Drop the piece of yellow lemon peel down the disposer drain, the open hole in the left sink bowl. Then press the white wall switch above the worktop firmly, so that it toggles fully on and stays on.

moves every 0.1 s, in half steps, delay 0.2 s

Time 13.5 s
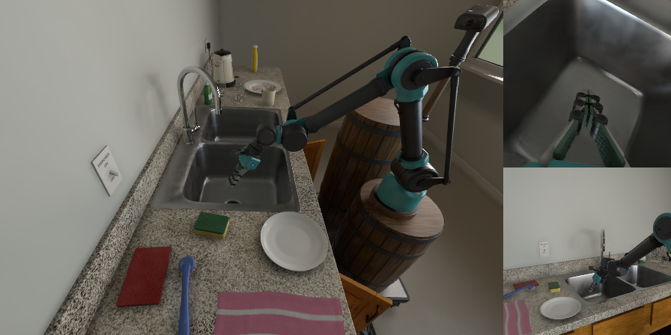C540 R485655416445581479465500594000

R470406444490498524500
R464412437491498525500
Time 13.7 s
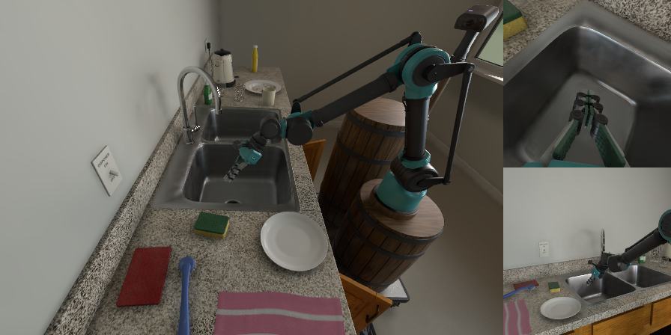C540 R483644412439575476464501593000

R461422430491498525500
R458428425490498524500
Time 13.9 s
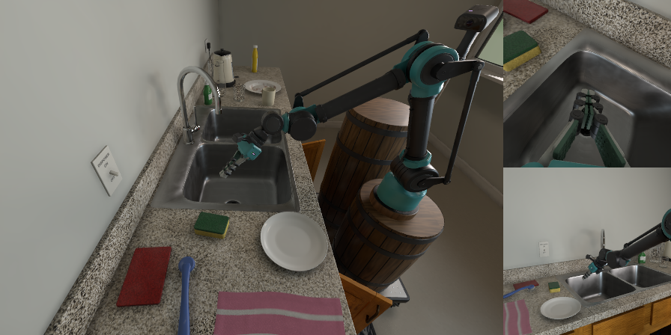C540 R479634405433569473464501593000

R452436419490498524500
R449444416490498524500
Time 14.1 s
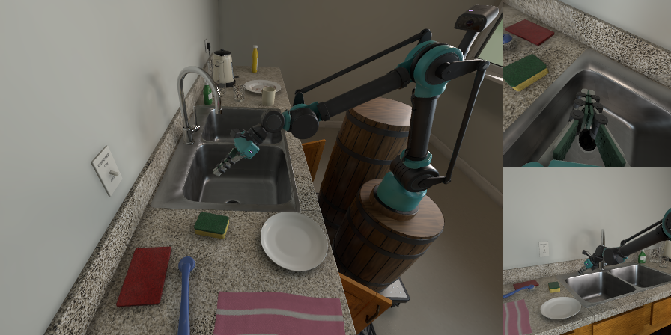C540 R476628400429564472463500593000

R448446415491498525500
R449446416491498525500
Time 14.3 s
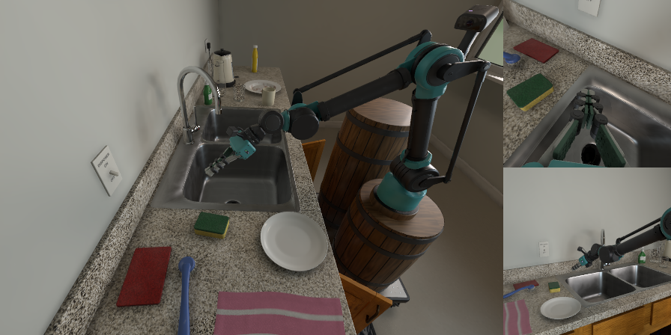C540 R469620389423555469463501593000

R443448419488498524500
R437450425490498524500
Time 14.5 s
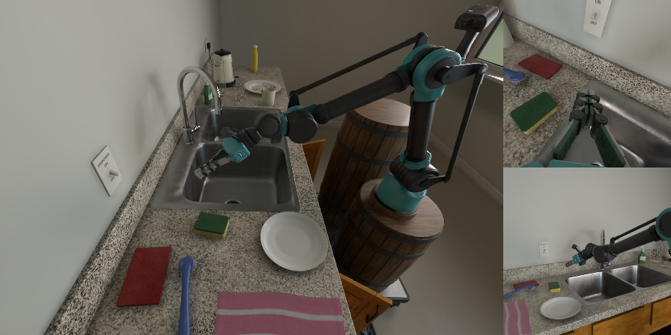C540 R463615379419548466462500592000

R433456434492498523500
R435464446491498521500
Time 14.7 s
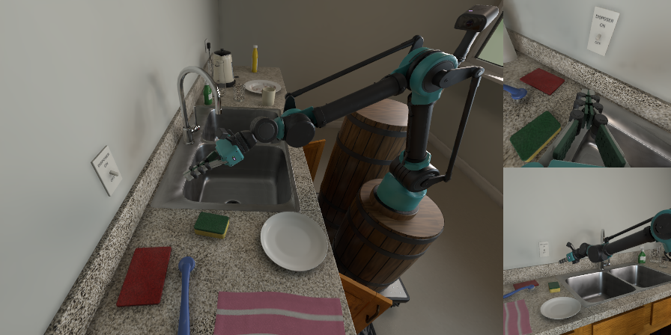C540 R459610373416541465462501592000

R447474465493500517500
R463482481495500512500
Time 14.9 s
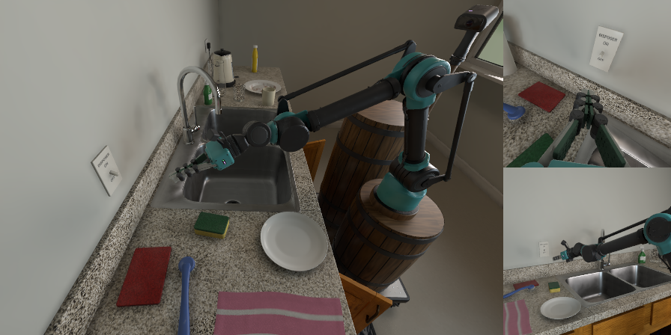C540 R451606365413534463461500592000

R479490491
R491496496
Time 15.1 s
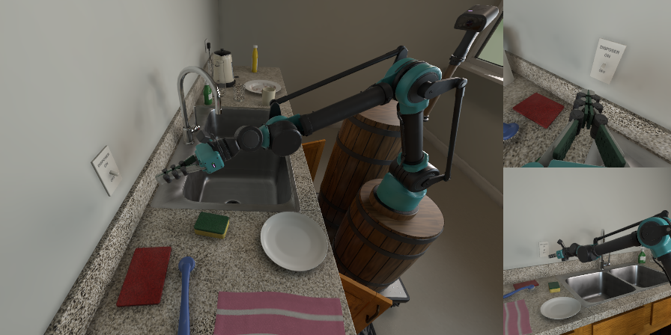C540 R444603361411527462461500592000

R499496498499500503500
hold
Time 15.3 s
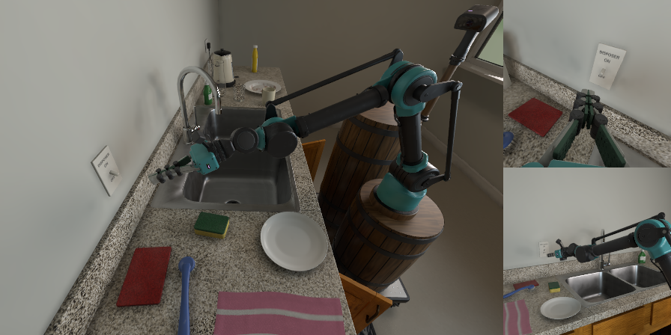C540 R442602360411525462461500592000

hold
R471500502
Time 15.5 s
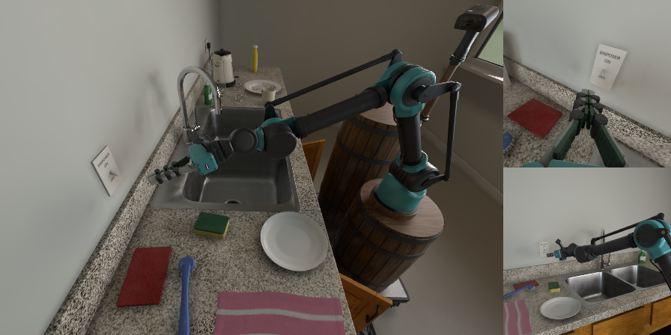C540 R442602360411524462461500592000

R443502503
R429504504
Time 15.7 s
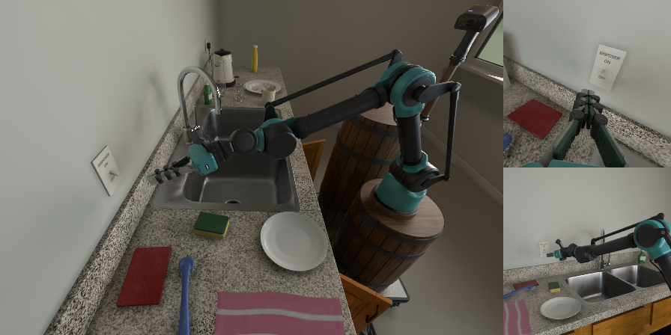C540 R441602360411524462461500592000

R436502503
R450500504
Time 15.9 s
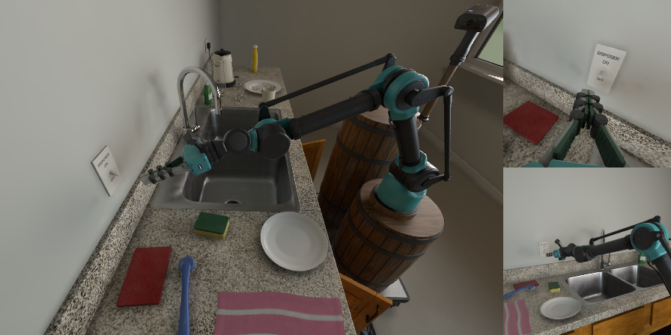C540 R433603360411525462461500592000

R468498504
R480490501
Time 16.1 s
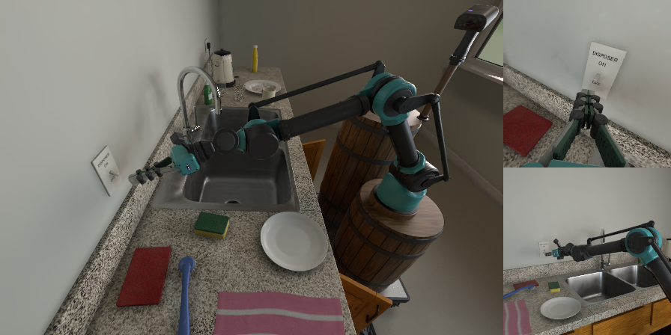C540 R426604360411525462461500592000

R487482500
R492476502
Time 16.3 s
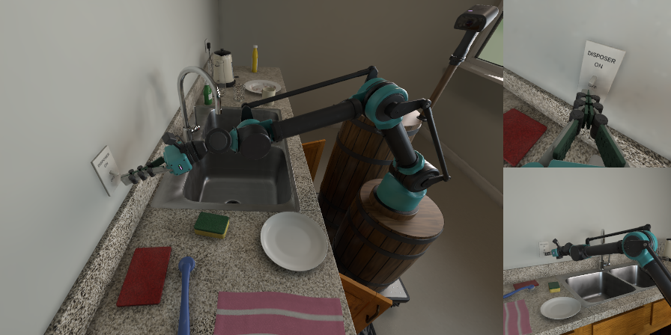C540 R423604360411525462461500592000

R499470503
R499462503
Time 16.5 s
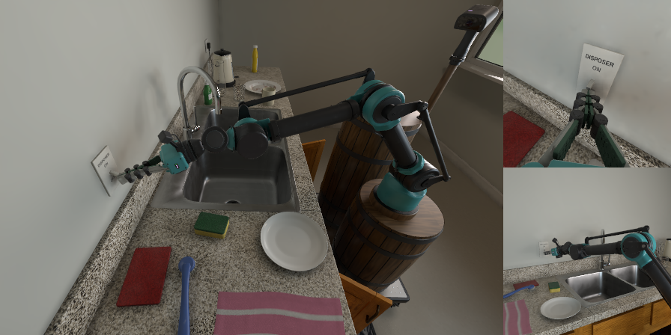C540 R421602360411525462461500592000

R498466501
R498476501
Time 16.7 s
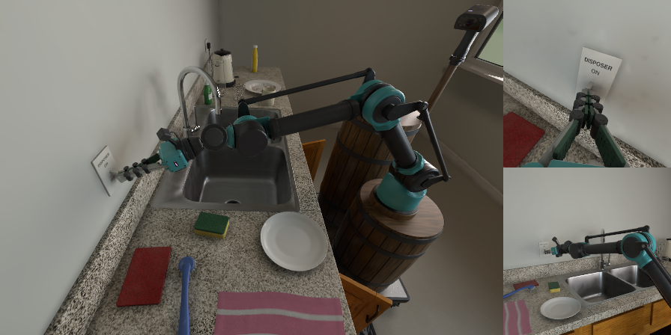C540 R422600360411525462461500592000

hold
hold
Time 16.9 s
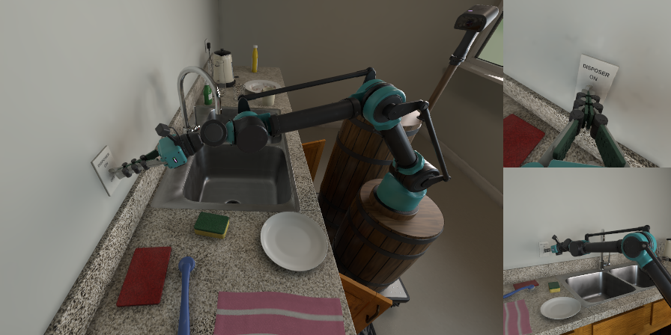C540 R421598360411526462460500592000

R526488502498500505540
R556492502498500505540
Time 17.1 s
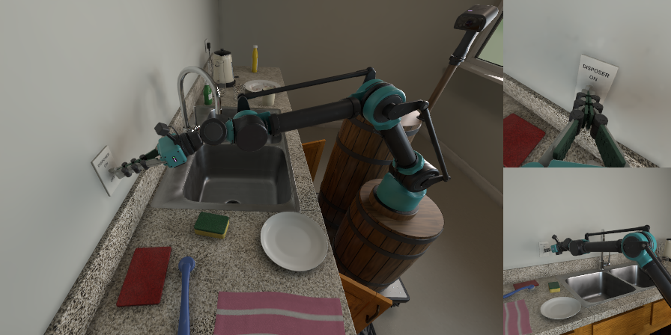C540 R421598360411526462460500592000

R579496499499500503540
R586498500499500503540
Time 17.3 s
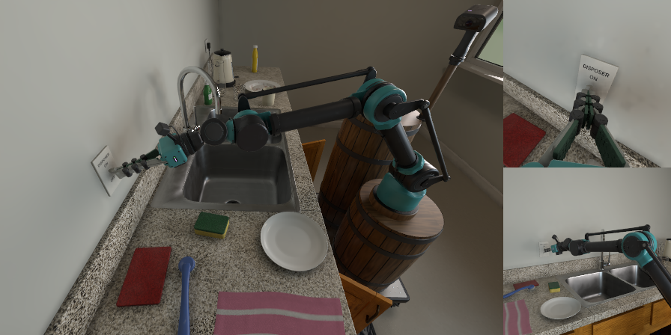C540 R425597361411525462460500592000

R589492500500500500540
R587488501500500500540
